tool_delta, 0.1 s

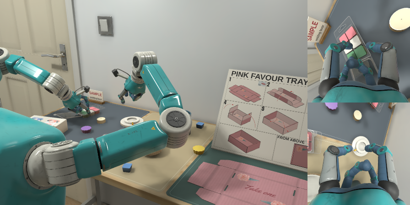R -103 402 1115, -32 83 47, 83 0 56, 43, tips 0 -28 123, 28 0 123, 0 28 123, 17 0 79. L -332 506 1264, 37 77 52, 81 1 -59, 42, tips 0 31 122, 28 0 123, 0 -25 123, 17 0 79. Base. Camera 540, -1 35 94, 100 2 0

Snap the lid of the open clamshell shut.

R500500500500500500501t500500500i500500501m500500500r500500500 L500500500500500500502t500498501i500500500m500496500r500500500
